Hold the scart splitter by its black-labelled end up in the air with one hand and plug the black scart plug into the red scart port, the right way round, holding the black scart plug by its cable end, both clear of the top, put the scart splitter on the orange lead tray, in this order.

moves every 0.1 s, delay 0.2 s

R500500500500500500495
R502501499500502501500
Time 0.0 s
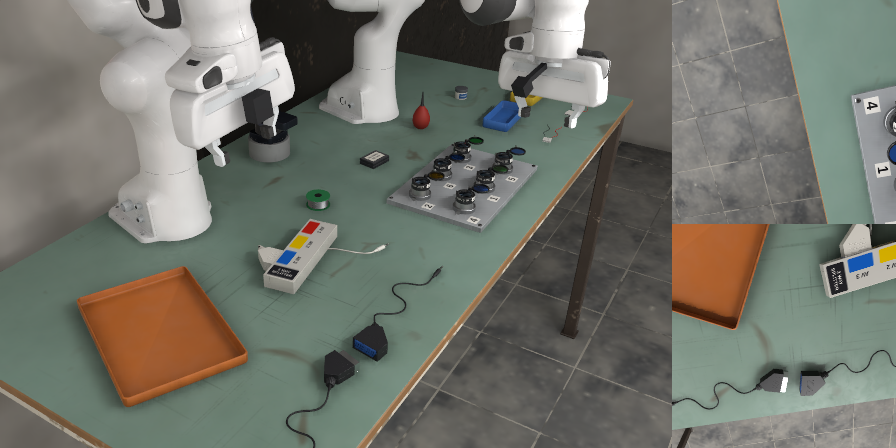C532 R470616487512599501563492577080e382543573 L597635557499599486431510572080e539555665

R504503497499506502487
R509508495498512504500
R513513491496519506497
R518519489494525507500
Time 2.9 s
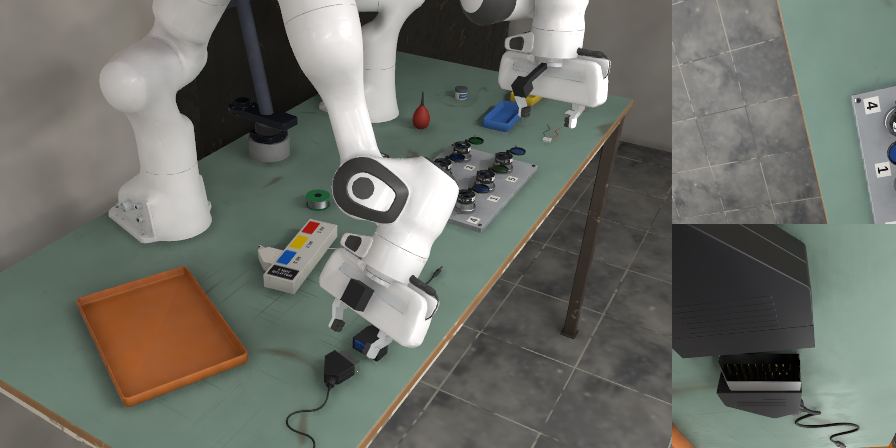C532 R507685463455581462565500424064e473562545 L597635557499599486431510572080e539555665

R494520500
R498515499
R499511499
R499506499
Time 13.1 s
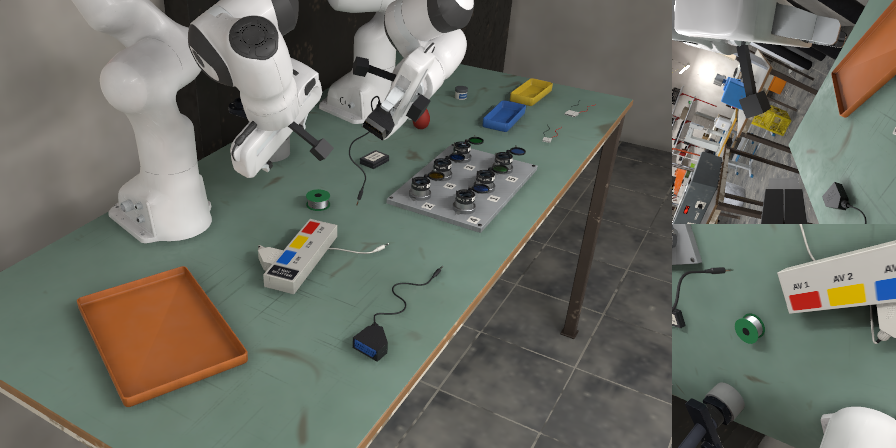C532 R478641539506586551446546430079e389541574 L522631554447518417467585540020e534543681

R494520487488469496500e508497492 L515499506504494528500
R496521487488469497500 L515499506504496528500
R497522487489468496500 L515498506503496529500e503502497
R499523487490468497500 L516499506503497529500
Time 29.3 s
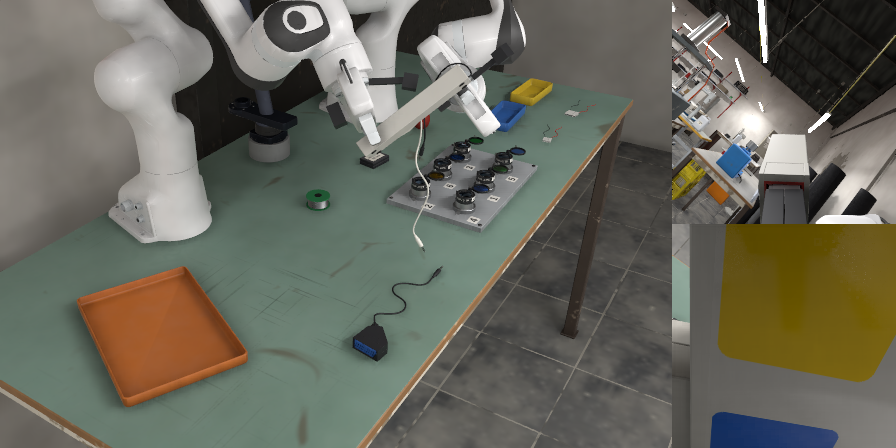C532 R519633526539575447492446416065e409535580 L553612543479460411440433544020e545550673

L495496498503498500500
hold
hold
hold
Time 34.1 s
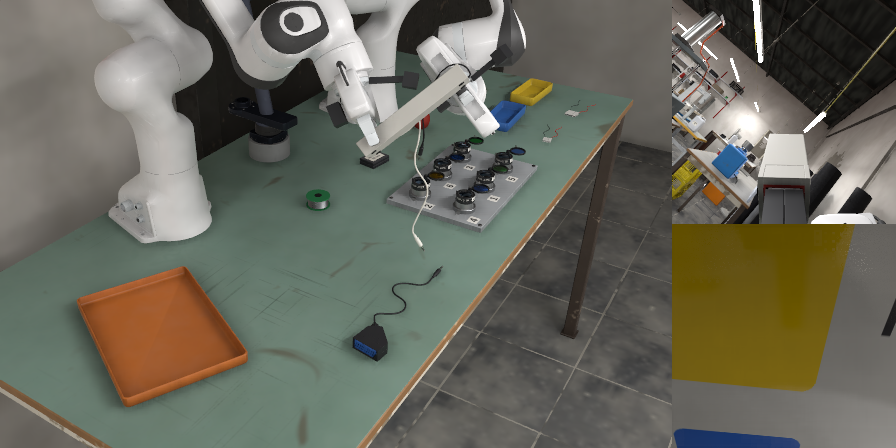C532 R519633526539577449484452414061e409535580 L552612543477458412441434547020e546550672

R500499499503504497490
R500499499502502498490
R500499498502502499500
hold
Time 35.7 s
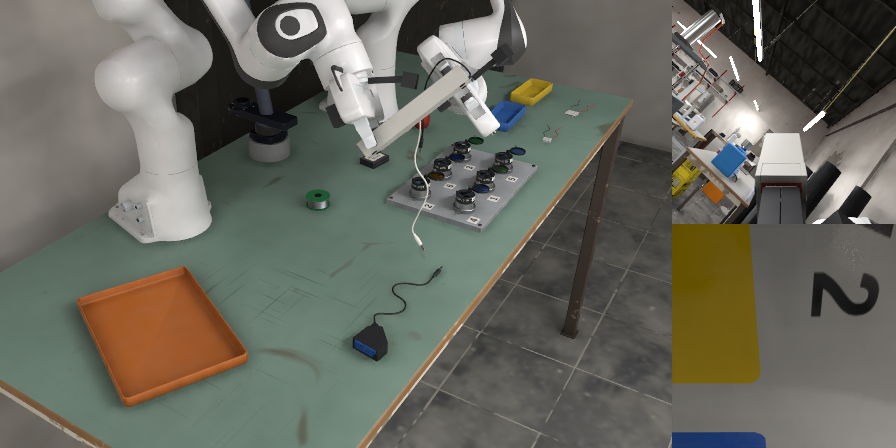C532 R519633526539579452476458412060e409535579 L552612543476459412441434547048e546550673

L501503506
L503506513
L506509521502500500500
L507512528506500499500
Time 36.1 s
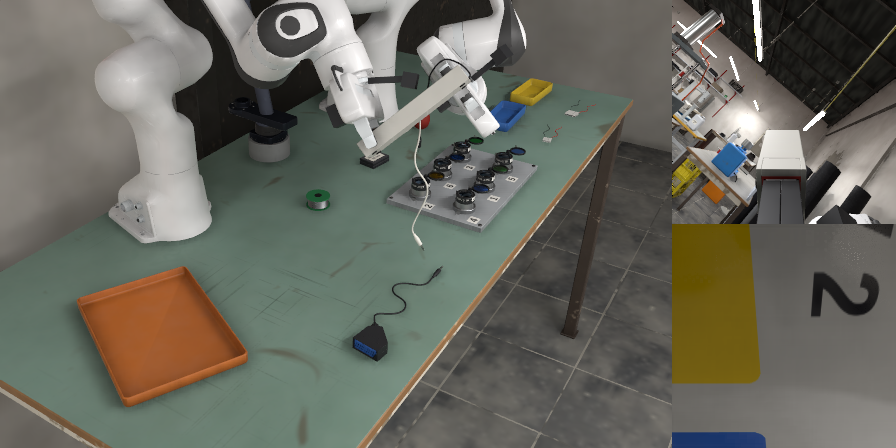C532 R519633526539579452476458412060e409535579 L553613545476459412441434547048e546550673

L508510529515500496500
R501499500 L507508526524501493500
L505504524531501491500
L506505524535501491500
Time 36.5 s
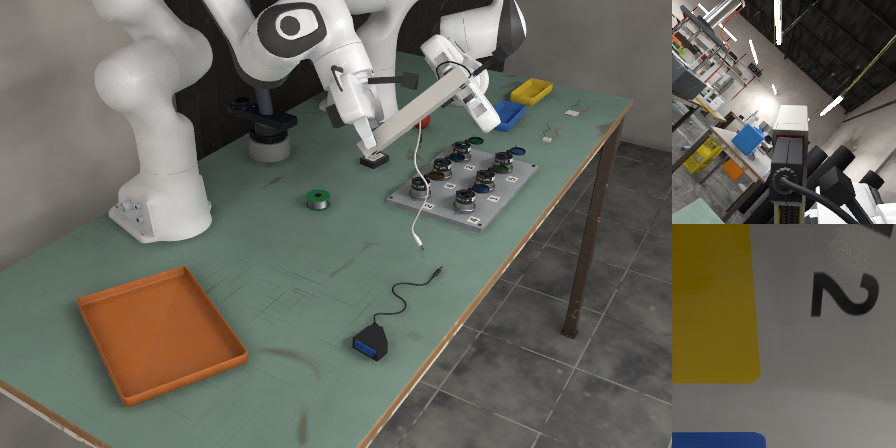C532 R519633526538579452476458412060e409535579 L556618556475474407439430536048e544545680

L506503523536501490500
L507503522534500490500
R499499500 L505500517526499492500
L504500510517499494500
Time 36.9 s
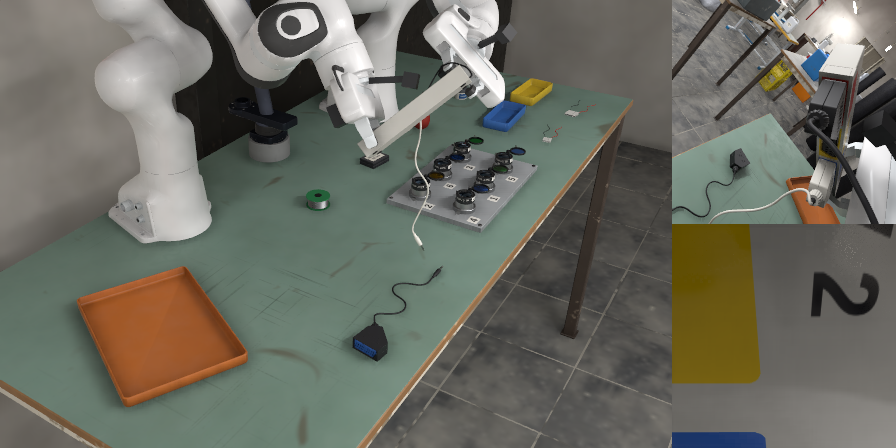C532 R519633526538579452476458412060e409535579 L558620567473525407429429501048e535538696

L502500504509500497500
hold
hold
hold
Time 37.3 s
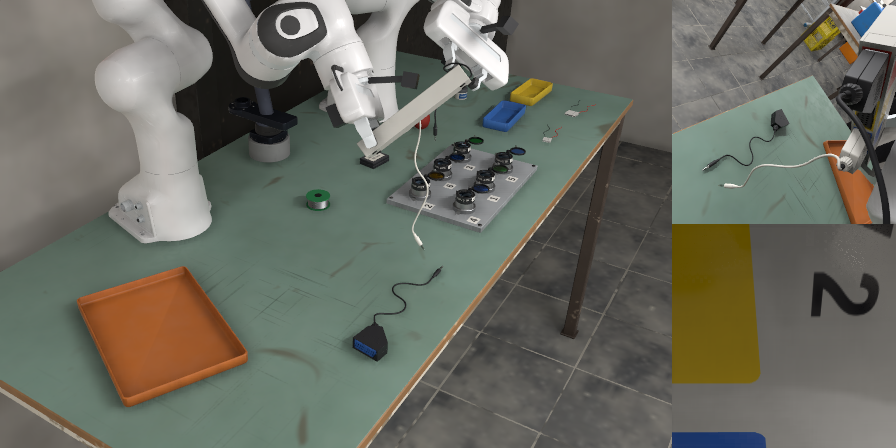C532 R519633526538579452476458413060e409535579 L560620571476546415425436486048e532536700

L500500500
hold
hold
hold
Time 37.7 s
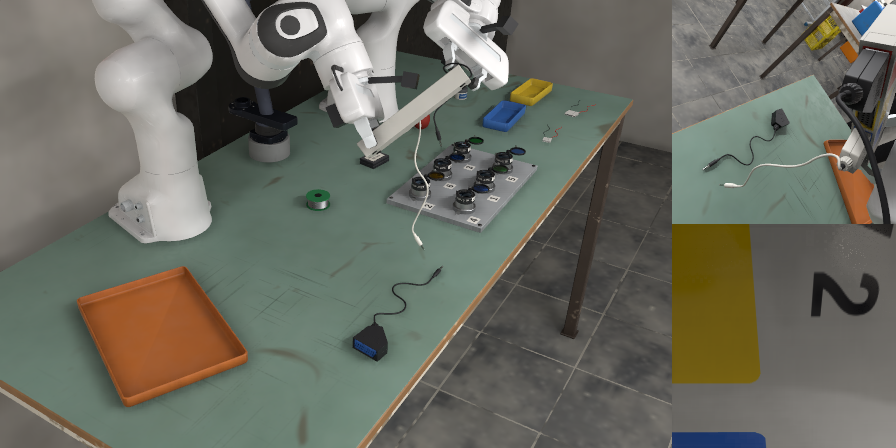C532 R519633526538579452476458413060e409535579 L560620571476546415425436486048e532536700

hold
hold
hold
hold
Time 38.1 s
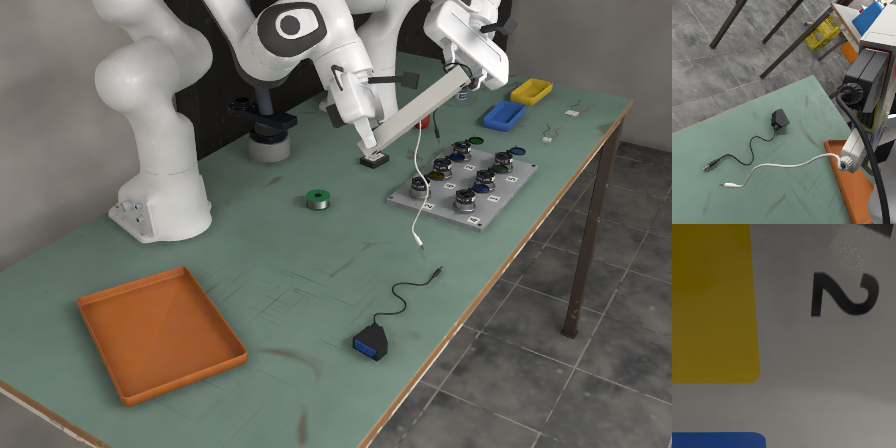C532 R519633526538579452476458413060e409535579 L560620571476546415425436486048e532536700

hold
hold
hold
hold
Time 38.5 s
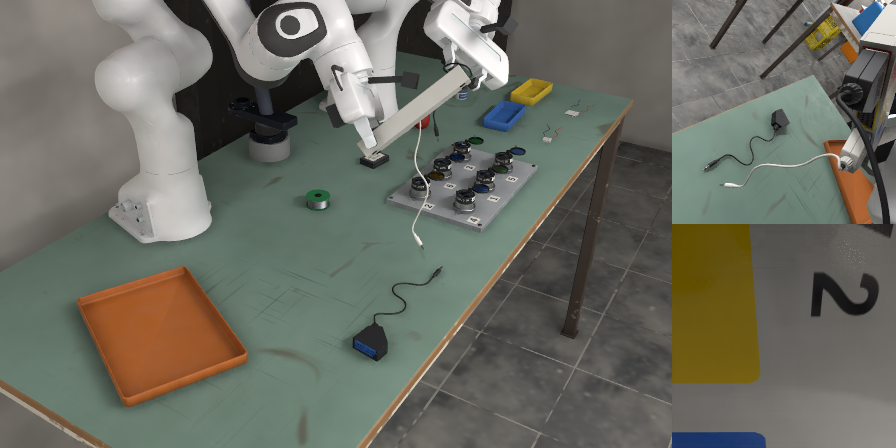C532 R519633526538579452476458413060e409535579 L560620571476546415425436486048e532536700

hold
hold
hold
R496498497499497501500
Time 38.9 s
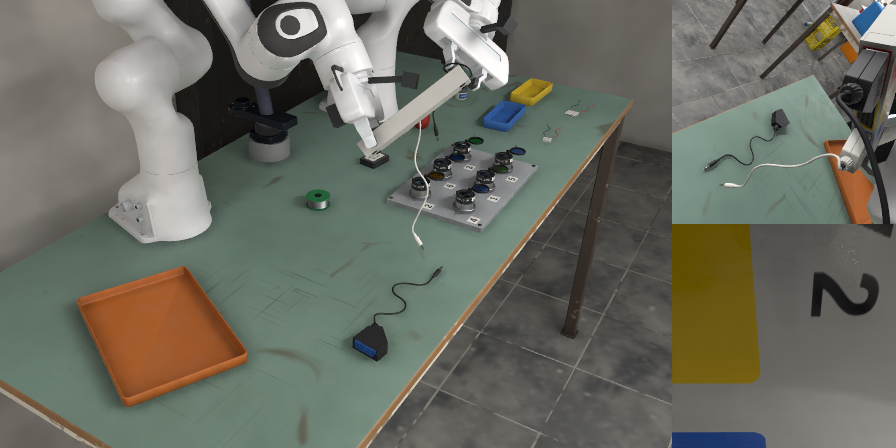C532 R519633526538579452476458413060e409535579 L560620571476546415425436486048e532536700

R490497493498494504500
R482494487497489507500
R474492482496485511500
R467491477495482513500
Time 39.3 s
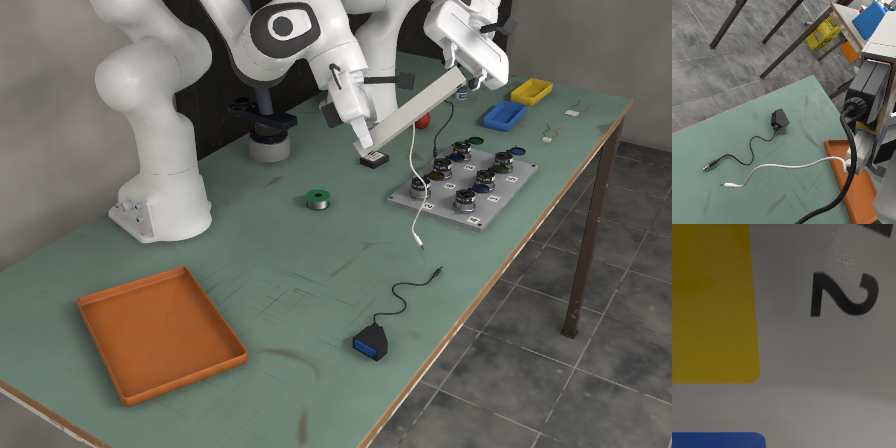C532 R516632523538579453485455412060e407536579 L560620571476546415425436486048e532536700

R463491475494479515500
R462492474494478515500
R462493474495477515500
R462495474495477515500e460521493
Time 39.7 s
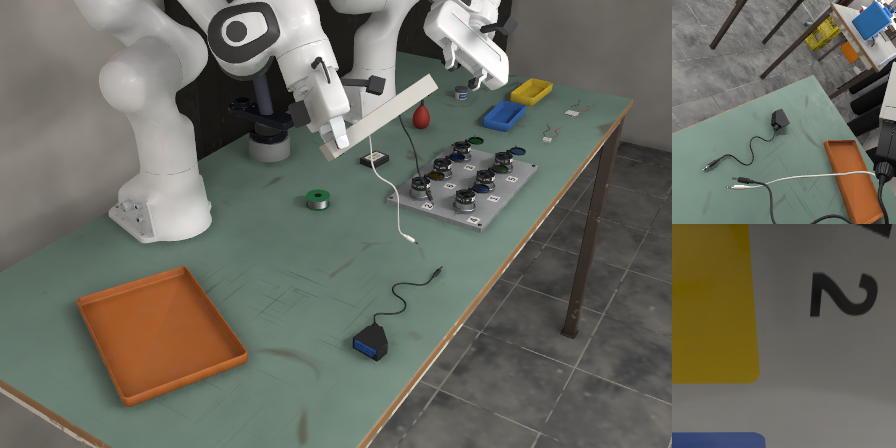C532 R501629513534583457523448418060e391540577 L560620571477546415425436486048e532536700

R461497474496477515500e463522495
R461498474496477515500e468522498
R461499473496477514500e472521499
R461500473496476513500e476520499
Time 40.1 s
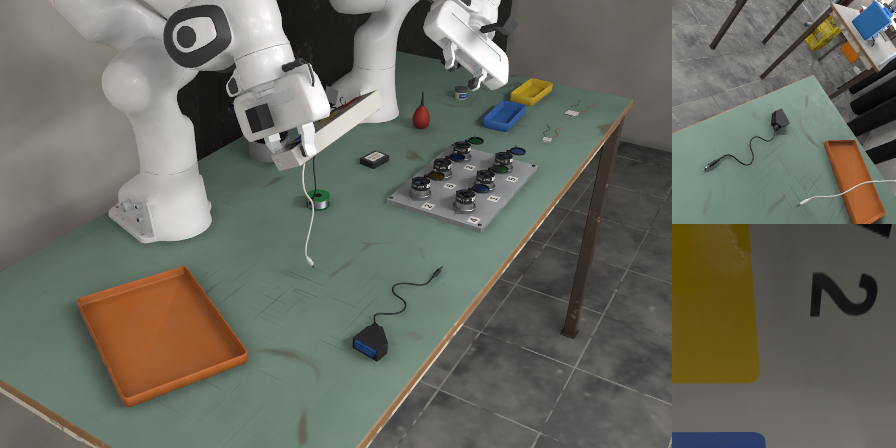C532 R484627502529588462562453438060e373549575 L560620571477546415425436486048e532536700

R461502472497476513500e480518500
R461504473497476513500e483516499
R461505473497476513500e486515498
R461506473498475513500e488513497
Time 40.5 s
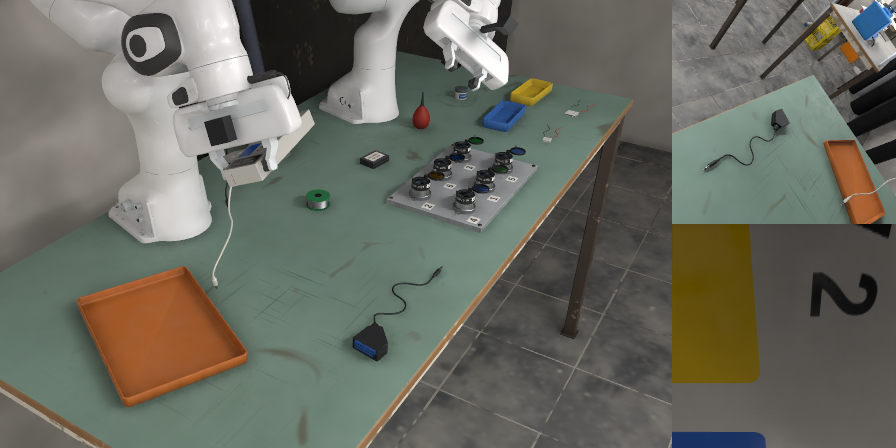C532 R468629491525591468589465471060e362558575 L560620571476546415425436486048e532536700

R461507472498475513500e490511495
R461509472499475512500e492510494
R460511473499475511500e493509493
R460513473499477510500e494508493
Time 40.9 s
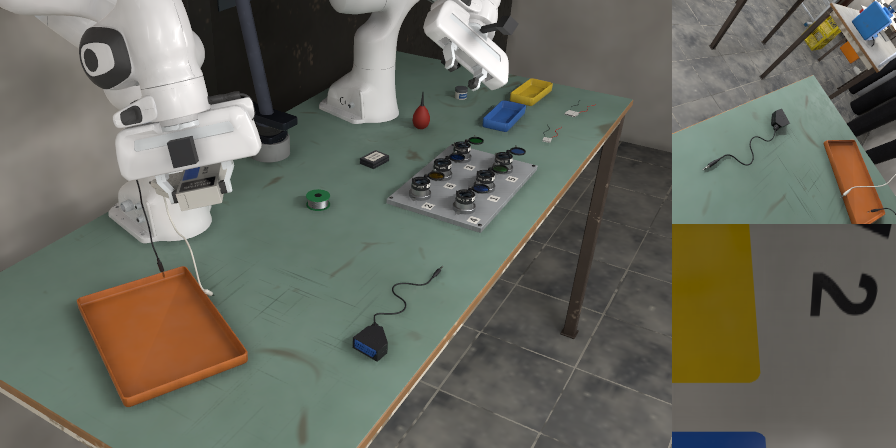C532 R451632479520594473598483511060e356565574 L560620571476546415425436486048e532536700

R462514473499481509500e496506492
R467518476500486508500e498504490
R473523481500491506500e499502489
R485531489500496504500e501500487
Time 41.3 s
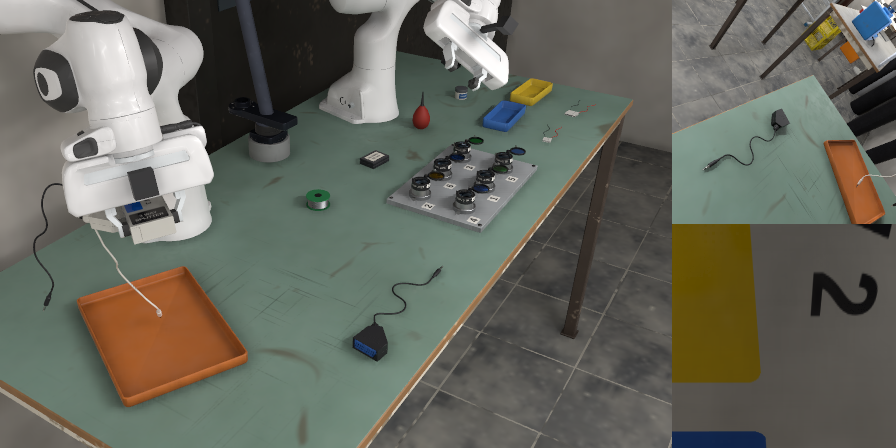C532 R435639468516596478590495543060e353570571 L560620571477546415425436486048e532536700

R496538496499499502500e503498483
R507544503e505497477
R512548507e506499472
R515549509e506502467
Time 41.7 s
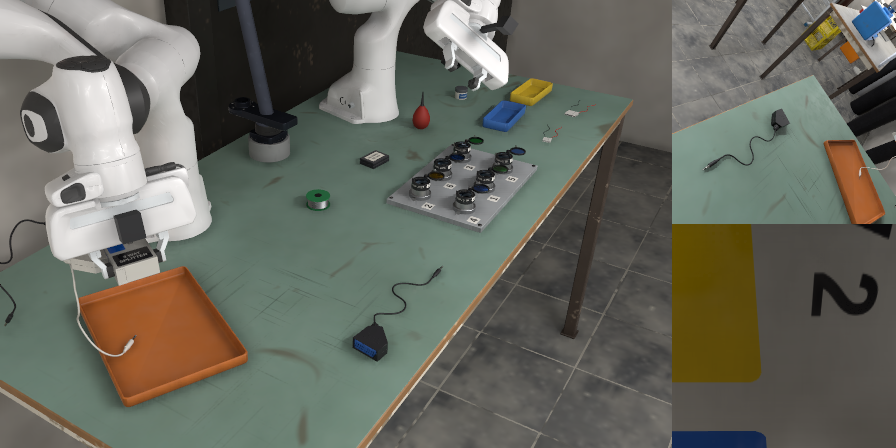C532 R430654465514597479587498550060e352571565 L560620571477546415425436486048e532536700

R515549509e506508464
R515546509e504513464
R514542508e503518467
R512536506e502519472
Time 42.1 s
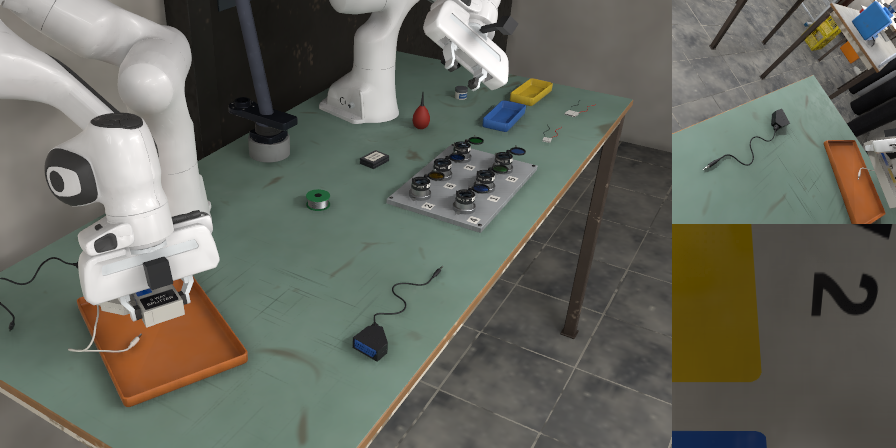C532 R437676468513597478587499549060e354573551 L560620571477546415425436486048e532536700

R509530505e501518477
R506523504e501515484
R504517503e501511488
R502511502e501508492
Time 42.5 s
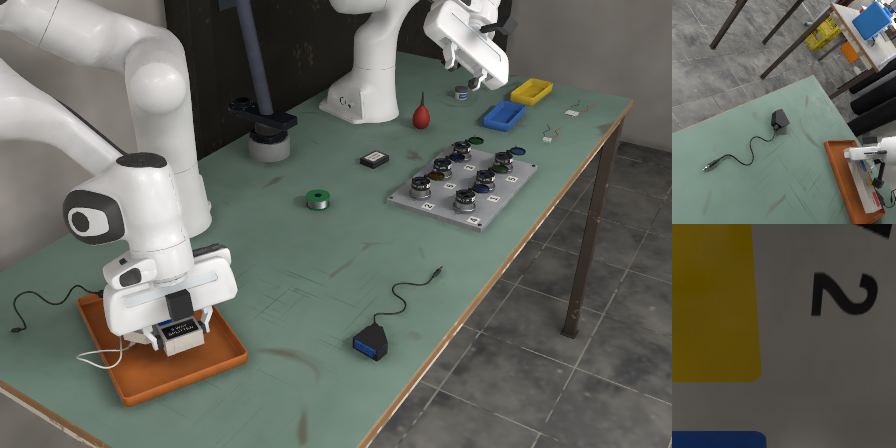C532 R441691471513597478587499549060e354581539 L560620571477546415425436486048e532536700

R501507501e500506495
R500504500e500503497
R500502500e501502498
R500501500e500502499
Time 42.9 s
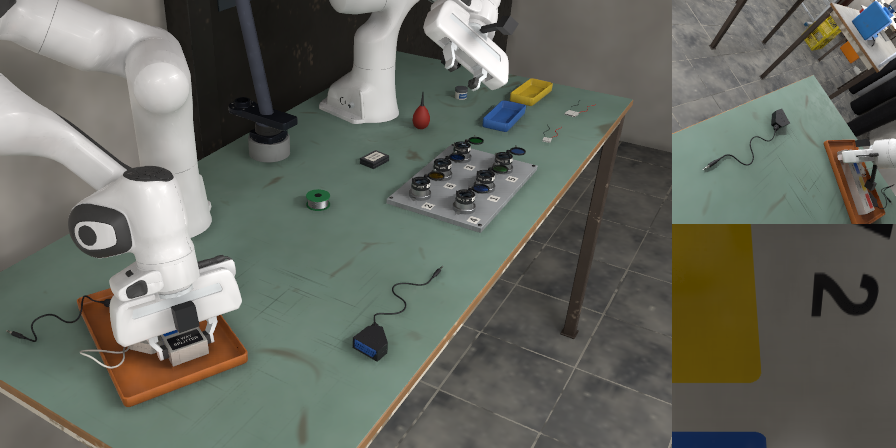C532 R442696471513597479587499549060e354585536 L560620571476546415425436486048e532536700

Re499502500
hold
hold
hold
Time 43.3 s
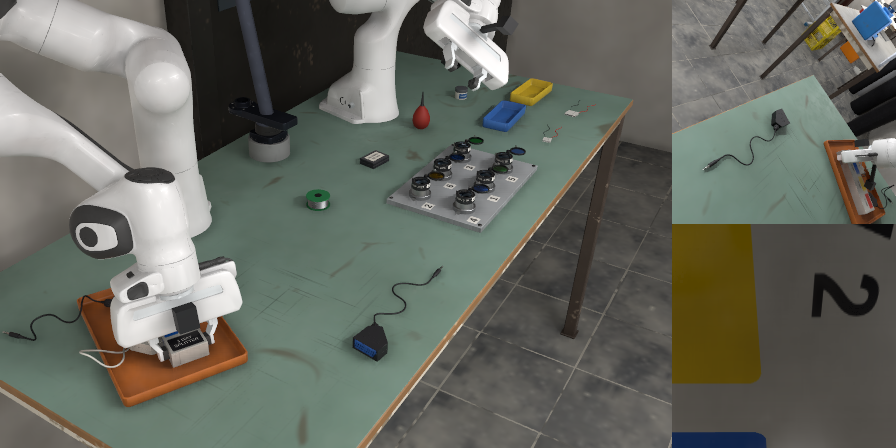C532 R442696471512597479587499549060e355585535 L560620571476546415425436486048e532536700

hold
hold
hold
hold
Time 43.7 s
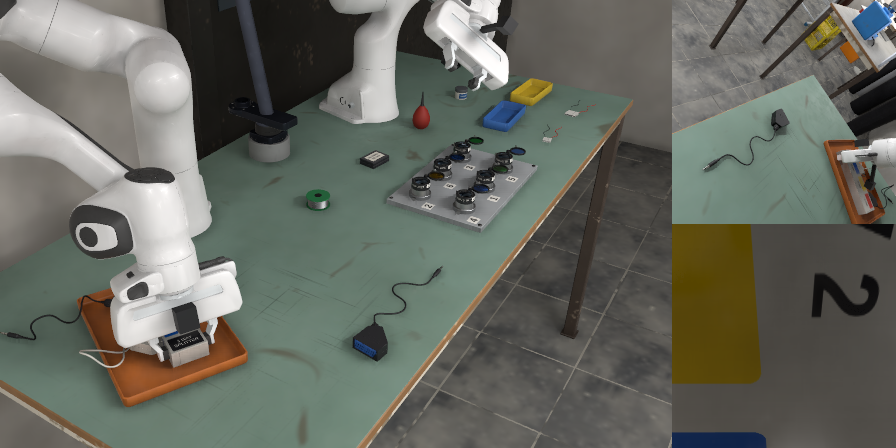C532 R442696471512597479587499549060e355585535 L560620571476546415425436486048e532536700

hold
hold
hold
hold
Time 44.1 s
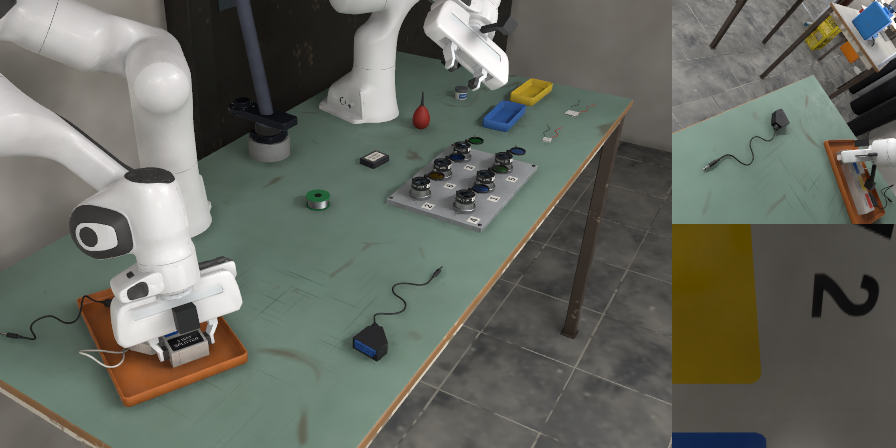C532 R442696471512597479587499549060e355585535 L560620571476546415425436486048e532536700

hold
hold
hold
hold
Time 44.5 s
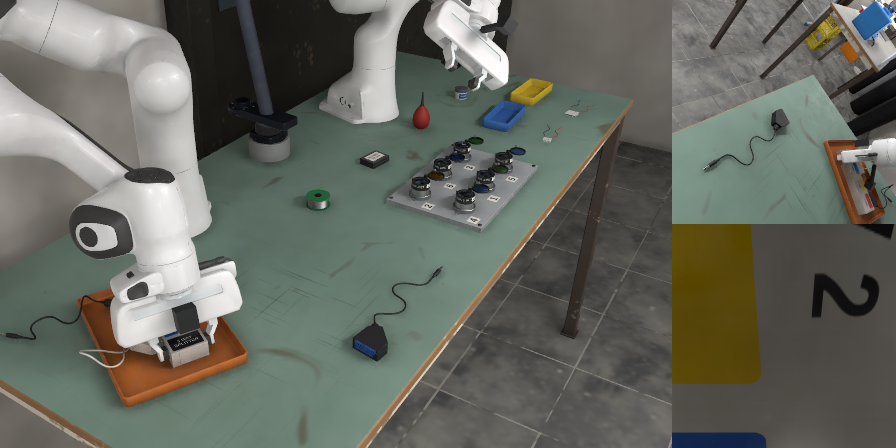C532 R442696471512597479587499549060e355585535 L560620571476546415425436486048e532536700

hold
hold
hold
hold
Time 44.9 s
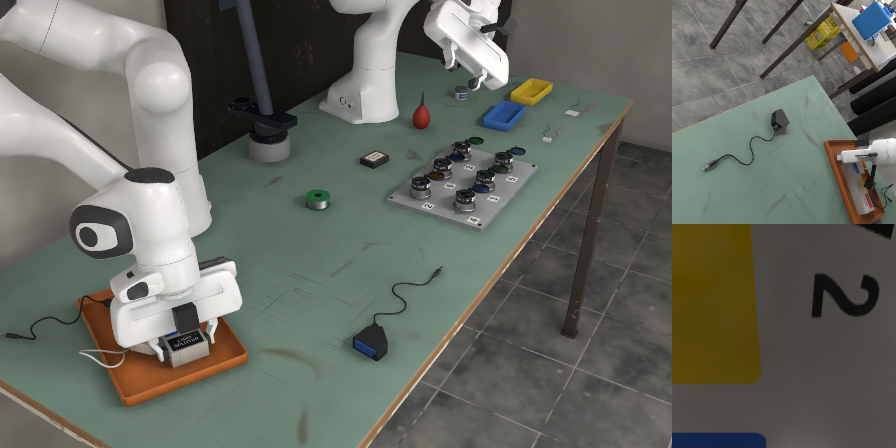C532 R442696471512597479587499549060e355585535 L560620571476546415425436486048e532536700

hold
hold
hold
hold
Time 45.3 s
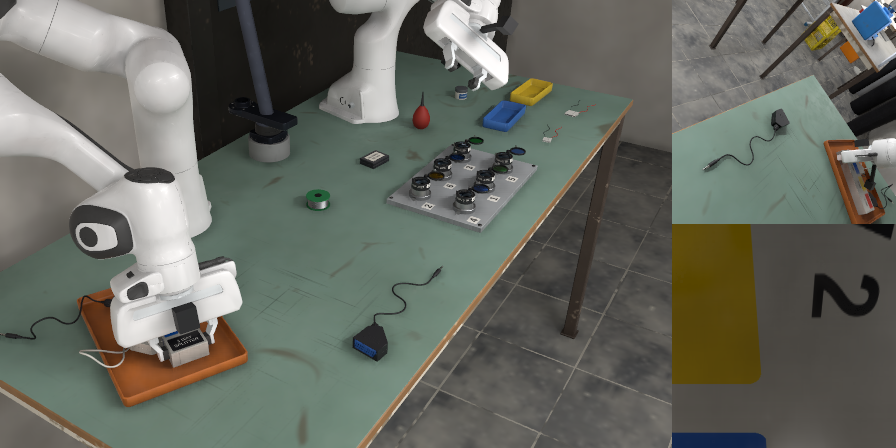C532 R442696471512597479587499549060e355585535 L560620571476546415425436486048e532536700

hold
hold
hold
hold
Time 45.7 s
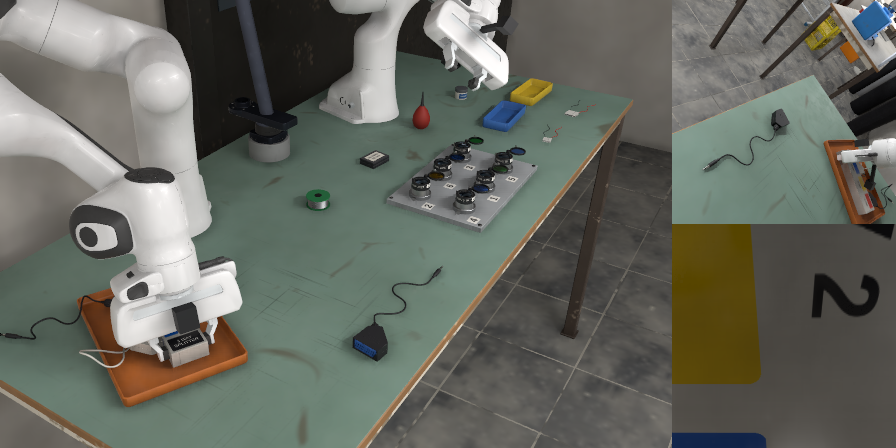C532 R442696471512597479587499549060e355585535 L560620571476546415425436486048e532536700

hold
R500501500499500500520
hold
hold
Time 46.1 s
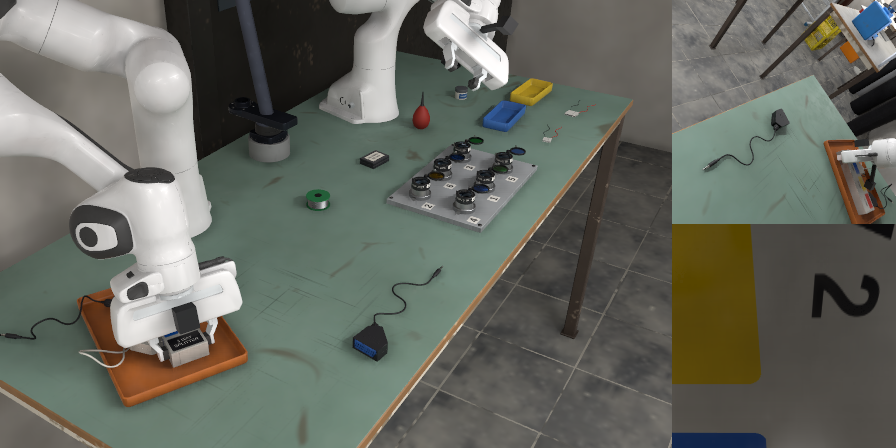C532 R442697471512597479587499549060e355585535 L560620571476546415425436486048e532536700

hold
R500499500
R500496500
R500490500
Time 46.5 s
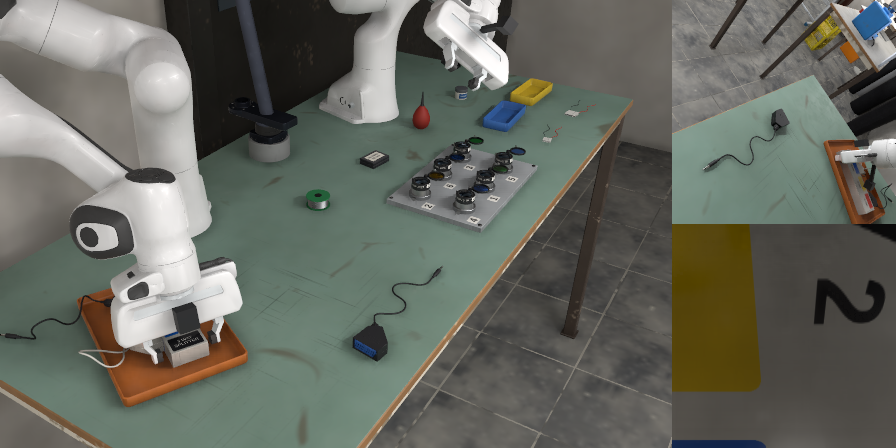C532 R442697471512597479587500549080e355586535 L560620571476546415425436486048e532536700

R499481500
R499472500
R499462502e502475523
R499455503e502474530
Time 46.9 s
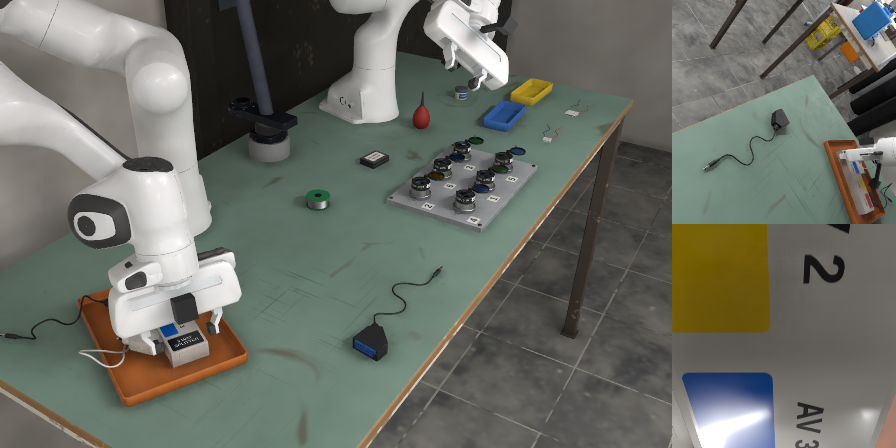C532 R442691472512597478587500549080e355582537 L560620571476546415425436486048e532536700

R498454504e502476534
R498458504e500482532
R498469503
R499481501
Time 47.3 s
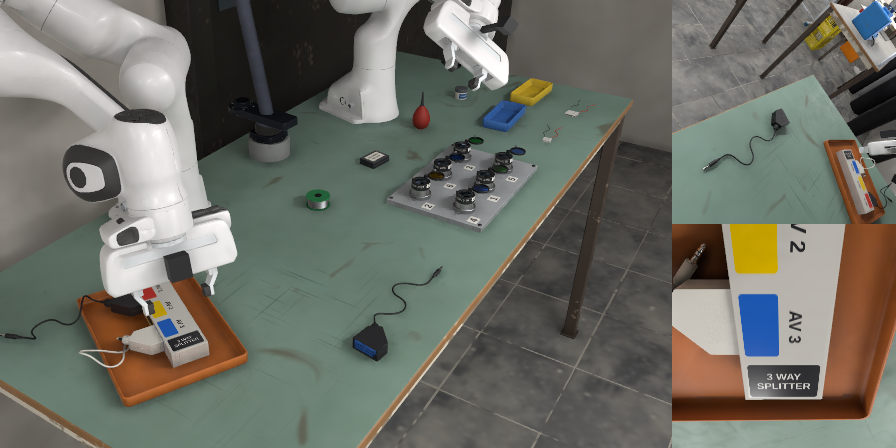C532 R442672473512597478587500549080e356571549 L560620571476546415425436486048e532536700

R499492501
R500498500
hold
hold
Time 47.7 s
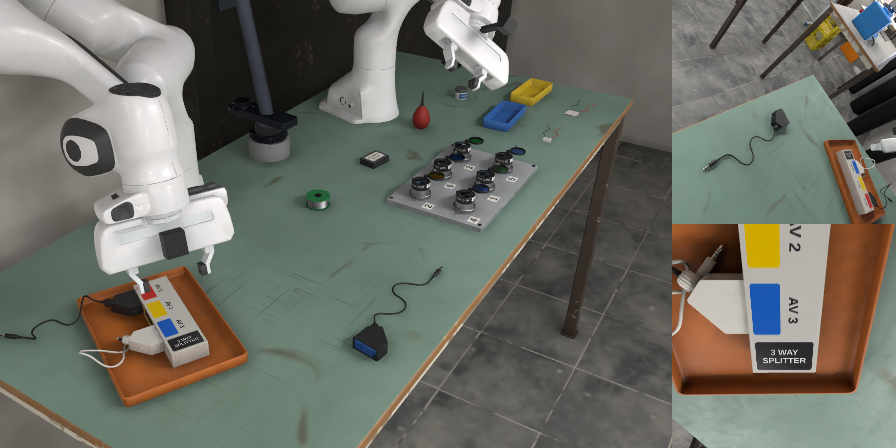C532 R441664474512597478587500549080e356568557 L560620571476546415425436486048e532536700

hold
R500500500
hold
hold
